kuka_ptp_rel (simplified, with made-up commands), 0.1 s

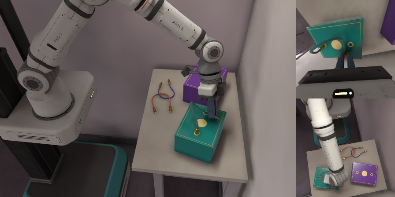R joints -5 36 95 -26 45 42, 662 -21 825, 15 -30 -94, 36 91 -23, 9. Torso joints 375. Camera 575 -630 1498, -15 69 -71, 99 15 -6

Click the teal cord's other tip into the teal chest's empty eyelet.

PTP_REL {A1 -0.26, A2 0.88, A3 -1.85, A4 0.25, A5 3.01, A6 -3.72}
GRIP(0.3)
